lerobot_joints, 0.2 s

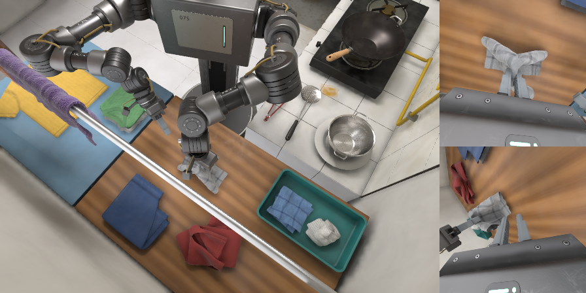R joints 97 33 -91 136 -61 -27 48, 472 -69 870, 44 51 -74, -48 -57 -67, 18. L joints 116 6 -117 82 -70 29 -37, 573 92 881, 0 0 -100, -37 -93 0, 9. Torso joints 575. Base. Camera 841 224 1751, -37 -9 -93, -22 98 -1
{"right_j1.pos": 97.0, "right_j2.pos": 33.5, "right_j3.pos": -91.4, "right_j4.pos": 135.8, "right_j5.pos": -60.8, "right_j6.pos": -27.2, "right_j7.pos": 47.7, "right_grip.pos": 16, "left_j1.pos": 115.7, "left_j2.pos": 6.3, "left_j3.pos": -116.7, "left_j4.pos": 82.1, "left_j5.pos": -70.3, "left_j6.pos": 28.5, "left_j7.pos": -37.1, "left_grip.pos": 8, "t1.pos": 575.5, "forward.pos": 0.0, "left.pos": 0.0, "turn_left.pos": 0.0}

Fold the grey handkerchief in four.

{"right_j1.pos": 96.8, "right_j2.pos": 33.5, "right_j3.pos": -91.4, "right_j4.pos": 135.9, "right_j5.pos": -60.8, "right_j6.pos": -27.5, "right_j7.pos": 47.6, "right_grip.pos": 16, "left_j1.pos": 119.0, "left_j2.pos": 7.0, "left_j3.pos": -117.7, "left_j4.pos": 81.9, "left_j5.pos": -70.9, "left_j6.pos": 31.9, "left_j7.pos": -38.5, "left_grip.pos": 4, "t1.pos": 576.7, "forward.pos": 0.1, "left.pos": 0.0, "turn_left.pos": 0.0}
